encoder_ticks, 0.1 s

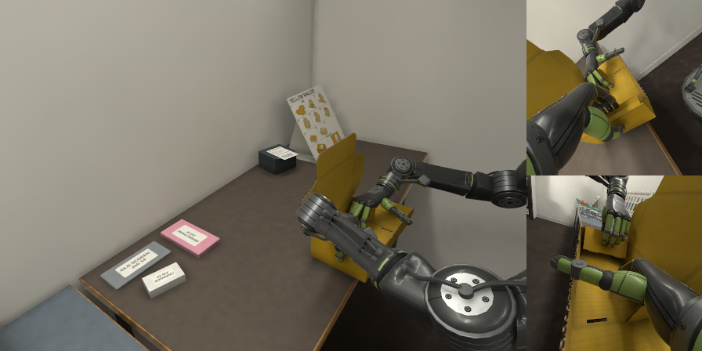R joints 19 26 -12 85 81 -67 -45, 491 -147 813, -1 45 -89, 61 71 35, 41, tips 116 17 66, 21 66 126, 4 80 125, -13 81 122, -34 58 108. L joints 65 17 -69 58 106 -72 -75, 523 14 857, -3 -13 -99, 22 96 -14, 34, tips 15 -21 125, 21 -69 125, 4 -71 125, -13 -68 122, -27 -67 109. Torso joints 424. Base. Camera 422 644 1396, 41 -79 -46, -90 -44 -4
2262,2343,1909,3019,2965,1287,1539,41,116,17,66,21,66,126,4,80,125,-13,81,122,-34,58,108,2785,2246,1265,2706,3254,1227,1200,34,15,-21,125,21,-69,125,4,-71,125,-13,-68,122,-27,-67,109,424,0,0,2048

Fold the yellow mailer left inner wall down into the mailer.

2250,2337,1913,3010,2969,1299,1506,46,110,12,79,21,66,125,4,80,125,-13,80,122,-34,58,108,2809,2196,1229,2640,3219,1195,1170,20,15,-24,124,21,-69,125,4,-71,124,-13,-68,122,-27,-67,109,423,0,0,2048
